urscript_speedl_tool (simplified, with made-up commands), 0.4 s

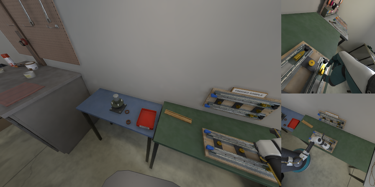R 720 619 129, 0 100 0, 93 0 -37, 16, tips 15 25 124, 15 68 125, 6 44 74, -10 40 66, -22 39 59. Base. Camera 698, 0 64 77, 100 0 0

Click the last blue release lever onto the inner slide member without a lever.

speedl(in_tool([-0.002, 0.001, 0.055, 0.00, 0.00, 0.01]), a=5)
rq_move(214)
set_thumb([0.000, 0.000, 0.000])
set_index([0.000, 0.000, 0.000])
set_middle([0.000, 0.000, 0.000])
set_ring([0.000, 0.000, 0.000])
set_little([0.000, 0.000, 0.000])
set_base([0.000, 0.000, 0.000])
